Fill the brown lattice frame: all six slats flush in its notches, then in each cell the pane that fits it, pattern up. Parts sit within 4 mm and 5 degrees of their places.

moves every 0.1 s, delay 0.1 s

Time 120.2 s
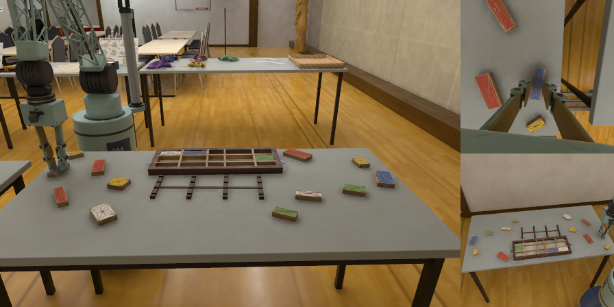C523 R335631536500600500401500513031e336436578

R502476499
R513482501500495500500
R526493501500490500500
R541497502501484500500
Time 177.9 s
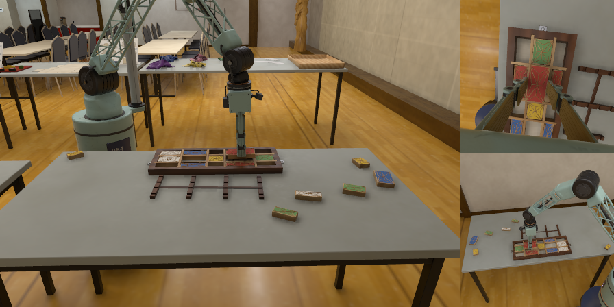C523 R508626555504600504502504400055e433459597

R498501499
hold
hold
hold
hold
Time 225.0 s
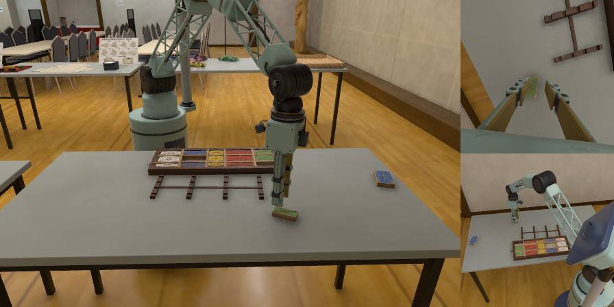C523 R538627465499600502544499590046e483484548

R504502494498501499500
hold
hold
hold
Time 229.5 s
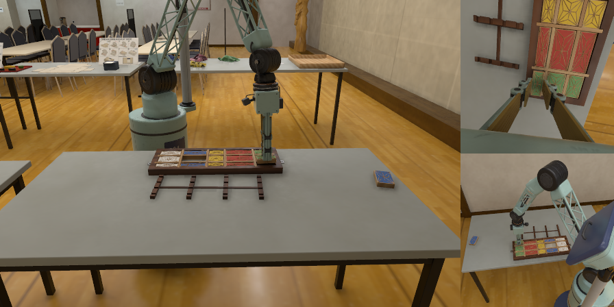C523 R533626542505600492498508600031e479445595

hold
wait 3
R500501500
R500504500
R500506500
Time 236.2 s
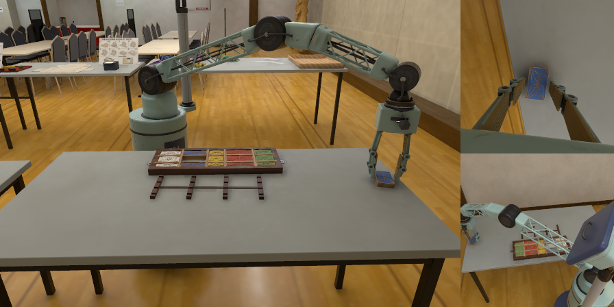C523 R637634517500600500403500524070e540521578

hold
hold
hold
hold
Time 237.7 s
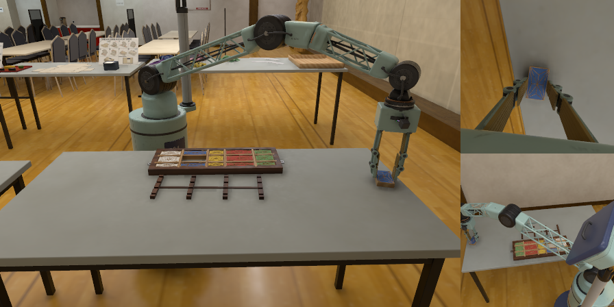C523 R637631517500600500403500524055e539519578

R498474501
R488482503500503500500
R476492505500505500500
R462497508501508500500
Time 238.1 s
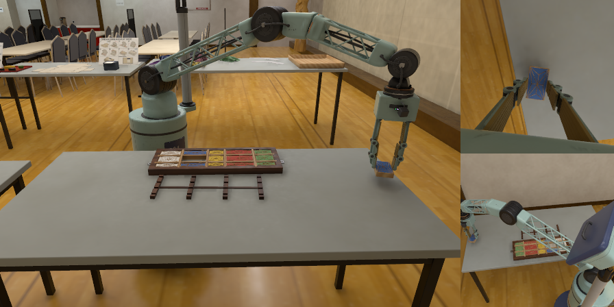C523 R633624518500600499404500527055e537513580

R453495510501510500500
R449495511501511501500
R448496511501511502500
R448499511501511502500
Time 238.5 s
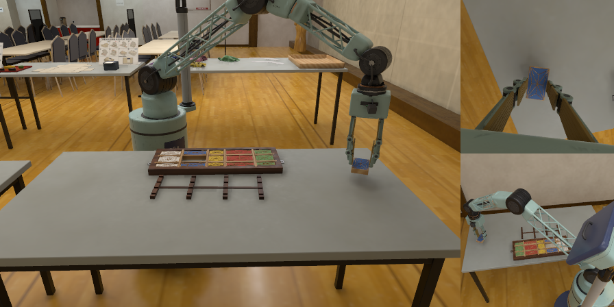C523 R610622523502600499410502543055e521485584

R449498511501511502500
R449499511501511502500
R449499510502511503500
R449500510502510503500
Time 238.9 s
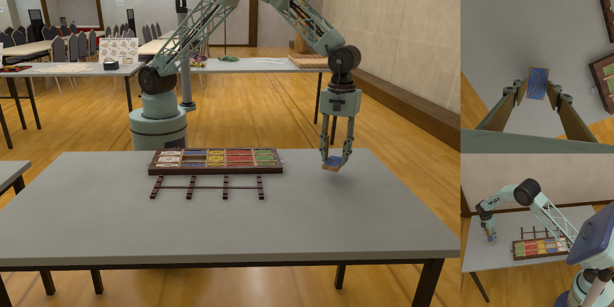C523 R587622528502600499418503558055e508470586

R450500511501510502500
R449500511501511502500
R449499511501511502500
R449501510502511503500
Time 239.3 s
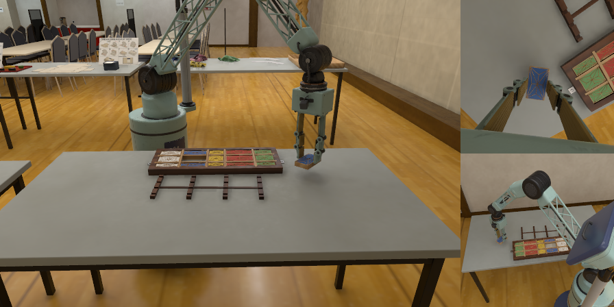C523 R565622533502600499429503570055e495458589

R449500510501511503500
R449500510501511502500
R449500511501511502500
R449501511502511503500
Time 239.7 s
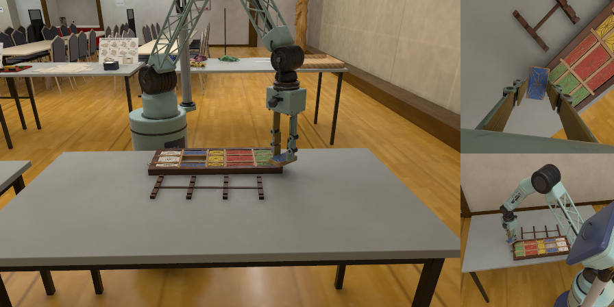C523 R545622537502600499440502580055e486452591

R450500510502511503500
R450500510501510503500
R449500510501511503500
R449501510501511503500
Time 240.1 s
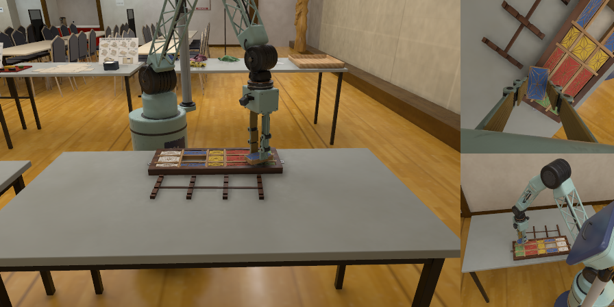C523 R523623541501600500454501589055e475444592

R449501510502510503500
R449501510501511503500
R449502510501511503500
R450502510501511503500
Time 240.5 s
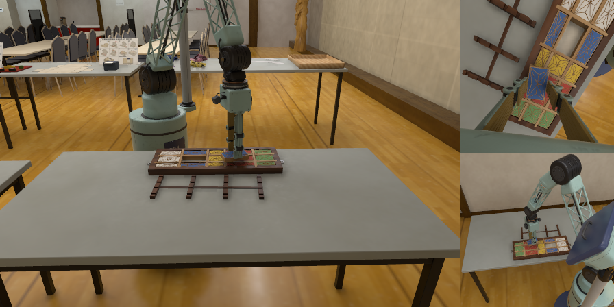C523 R500623546500600501470499595055e463439594

R449502510502511503500
R449502510502510503500
R450503510501510503500
R455504509501510503500
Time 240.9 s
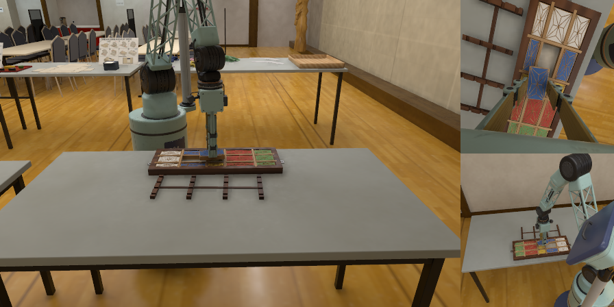C523 R475624551499600503488497599055e449434594

R462504507501508503500
R474503504501505503500
R485502502501503503500
R493501501
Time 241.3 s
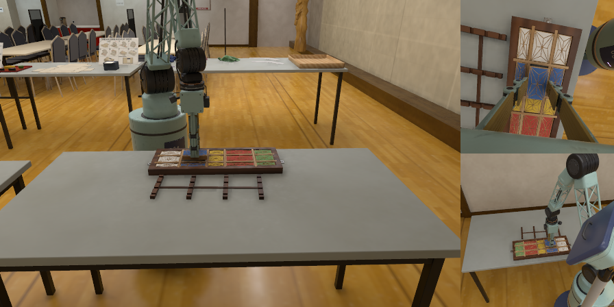C523 R463625554498600504497496600055e443433593

hold
hold
R501500499
hold
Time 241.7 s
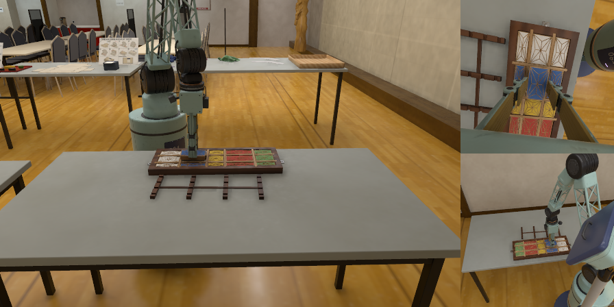C523 R462626554497600504497495600055e443433593

hold
R501500499
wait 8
R499500500
R499500501
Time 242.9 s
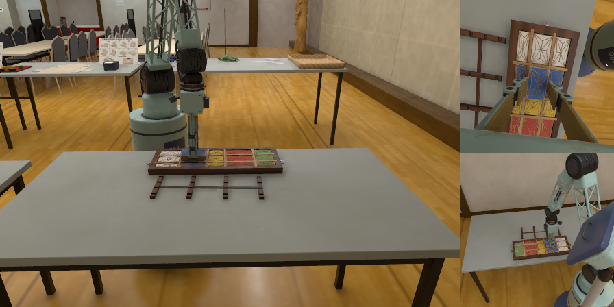C523 R462626554497600504497496600055e443433593

hold
hold
hold
R500501500500501500500
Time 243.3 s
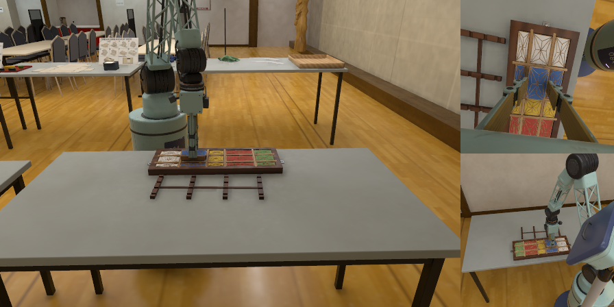C523 R462626554497600504497496600055e443433593

R500503500
R501505500
R502504499
R502502498
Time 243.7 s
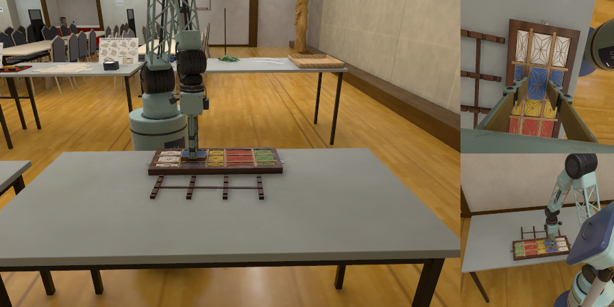C523 R462627554497600505498495600055e444434592

R501503499498500499500
R500504500497500498500
R499504501497500498500
R498505501497500498500
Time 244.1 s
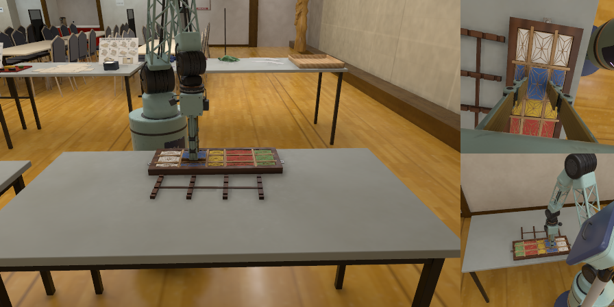C523 R463629554498600502498498600055e444434591

R499505501
R499504501499500499510
R500503500500500500509
hold
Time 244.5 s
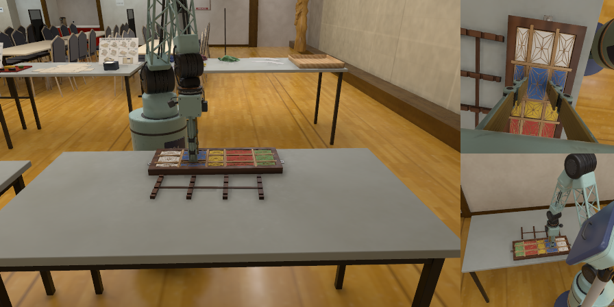C523 R462630554500600499498501600055e444435590

hold
hold
hold
R500494500
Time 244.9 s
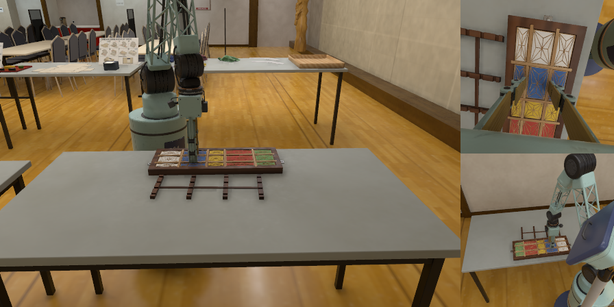C523 R462631554500600500498500600064e445435590

R500487501500500500540
R501481504500500500540
R501477506500500500540
R501469510500500500540
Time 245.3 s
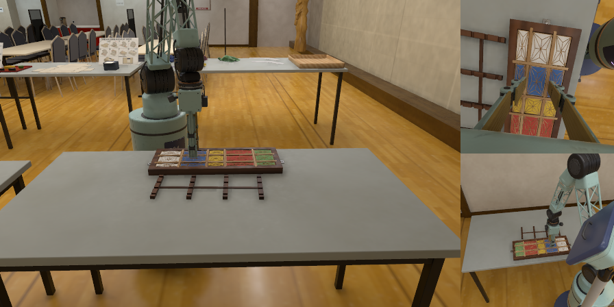C523 R462624555500600499498501600068e442432595

R502461512501500500540
R503458513501500500540
R502458513501500500540
R502458514501500500540
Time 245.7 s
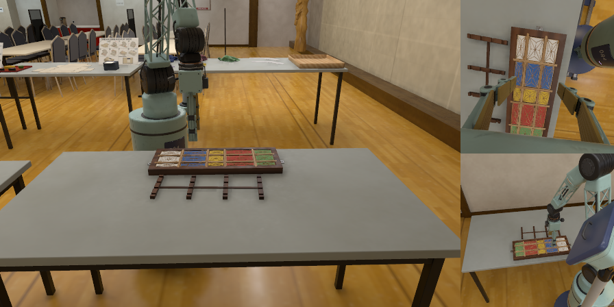C523 R463605561500600499498501600132e432422619

R502458513501500500540
R502463511501500500530
R501469510
R502479507
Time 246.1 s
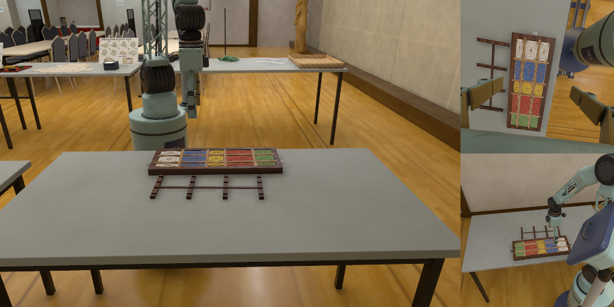C523 R464589566500600498498502600176e423418637

R501487504
R501495501
hold
hold
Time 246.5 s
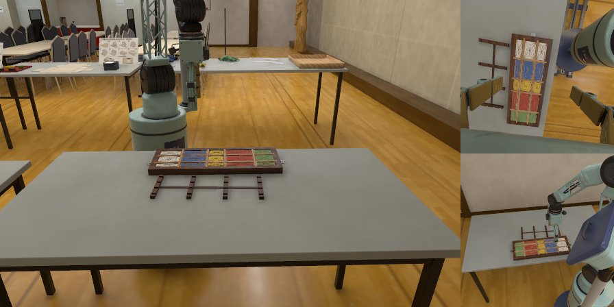C523 R464585567500600499498501600176e421417640

hold
hold
hold
hold
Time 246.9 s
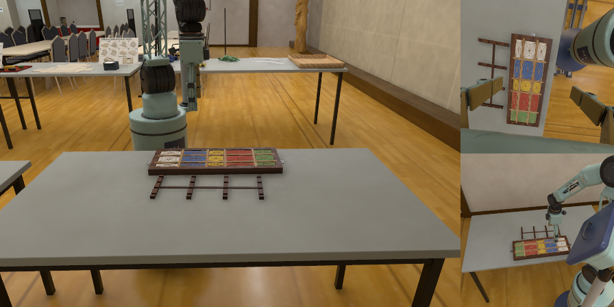C523 R464585567500600500498500600176e422417640

hold
hold
hold
hold
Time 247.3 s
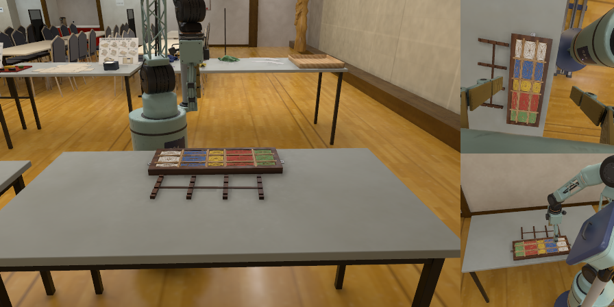C523 R464585567500600500498500600176e422417639

done
